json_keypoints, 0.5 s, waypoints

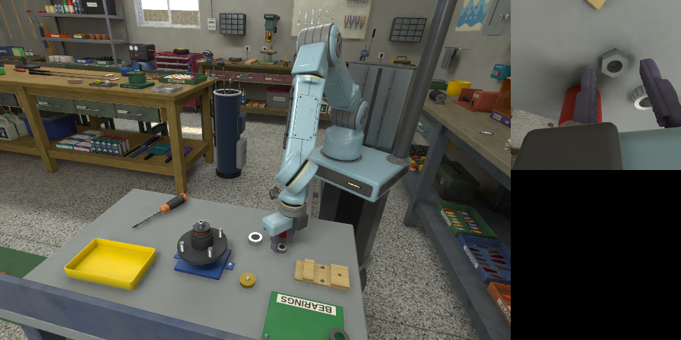R 577 155 29, 2 0 -100, 99 -13 2, 41. Camera 1024 470 505, -63 -63 -46, -72 70 3
{"arm": {"points": [575.4, 154.2, 148.6, 547.4, 158.5, 28.2, 607.5, 150.6, 29.2]}}

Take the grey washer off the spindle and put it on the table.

{"arm": {"points": [626.0, 132.6, 245.3, 596.0, 149.8, 125.1, 657.9, 115.6, 125.5]}}
